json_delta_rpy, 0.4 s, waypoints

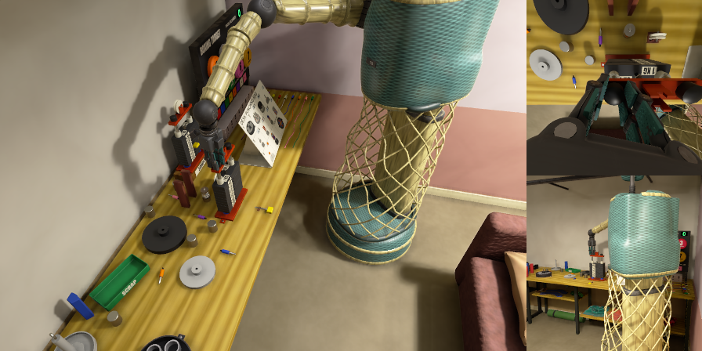R 937 32 311, 0 0 -100, -87 -50 0, 28. Base. Camera 1153 1057 1194, -27 -67 -69, -90 43 -7

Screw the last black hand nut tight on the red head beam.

{"arm": {"position": {"x": 0.8, "y": 0.6, "z": -0.2}, "rotation": {"roll": 0.0, "pitch": 0.0, "yaw": -51.1}, "grip": 0.00}}
